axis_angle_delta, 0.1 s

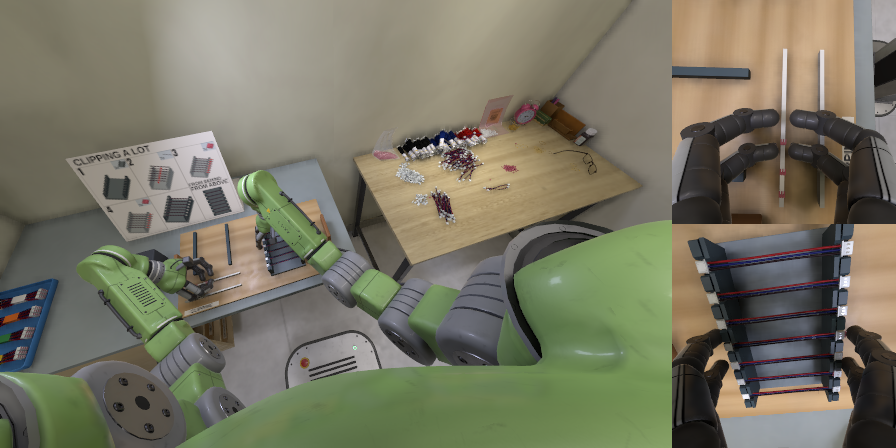R 502 74 58, 0 0 -100, 2 100 0, 121, tips 18 -67 147, 18 70 147, -18 70 147, -18 -70 147. L 422 315 27, 3 -48 -88, -100 -7 0, 8, tips 18 12 131, 18 -12 131, -18 -13 130, -18 12 131. Base. Camera 100 -16 730, 51 -14 -85, -25 -97 0

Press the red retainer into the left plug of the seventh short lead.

right position: 0.0 0.0 0.0; gripper: 11.9; thumb: 0.0 -0.5 -0.1; index: 0.0 -0.2 0.0; middle: 0.0 -0.2 0.0; ring: 0.0 0.5 0.0
left position: 0.0 0.0 -0.1; gripper: 0.9; thumb: 0.0 0.0 0.0; index: 0.0 0.0 0.0; middle: 0.0 0.1 0.1; ring: 0.0 0.0 0.0
